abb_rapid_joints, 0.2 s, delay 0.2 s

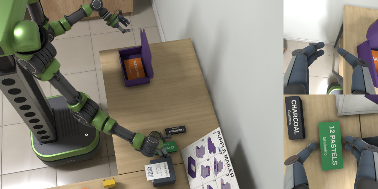R joints 42 23 66 43 -94 42, 578 -523 801, 45 -11 -88, -7 -99 9, 76, tips 0 -47 145, 12 46 147, -12 46 147. L joints 19 -9 111 55 -78 51, 547 251 882, 74 -2 -67, -2 -100 0, 33, tips 0 26 146, 12 -24 146, -12 -24 146. Torso joints 637. Base. Camera 285 -1038 2434, 13 46 -88, 97 -24 2
T_ROB_R: MoveAbsJ [41.8,22.9,66.2,42.7,-93.7,42.2], vmax, fine, tool0;
T_ROB_R: g_MoveTo 76.2;
T_ROB_R: Set_thumb [0.0,-47.1,145.3];
T_ROB_R: Set_index [11.5,46.3,146.5];
T_ROB_R: Set_middle [-11.5,46.1,146.7];
T_ROB_L: MoveAbsJ [19.2,-9.4,110.5,55.0,-78.3,50.8], vmax, fine, tool0;
T_ROB_L: g_MoveTo 33.2;
T_ROB_L: Set_thumb [0.0,26.0,145.7];
T_ROB_L: Set_index [11.5,-24.3,146.5];
T_ROB_L: Set_middle [-11.5,-24.4,146.3];
Set_torso [636.7];
Set_base [0.0,0.0,0.0];

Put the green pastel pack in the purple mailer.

T_ROB_R: MoveAbsJ [41.7,23.0,65.8,42.6,-93.2,42.1], vmax, fine, tool0;
T_ROB_R: g_MoveTo 72.5;
T_ROB_R: Set_thumb [0.0,-46.1,145.4];
T_ROB_R: Set_index [11.5,46.9,146.7];
T_ROB_R: Set_middle [-11.5,40.1,147.2];
T_ROB_L: MoveAbsJ [19.1,-9.3,110.4,55.0,-78.2,50.9], vmax, fine, tool0;
T_ROB_L: g_MoveTo 33.3;
T_ROB_L: Set_thumb [0.0,25.9,145.7];
T_ROB_L: Set_index [11.5,-24.7,146.5];
T_ROB_L: Set_middle [-11.5,-24.1,146.1];
Set_base [0.1,0.0,0.0];
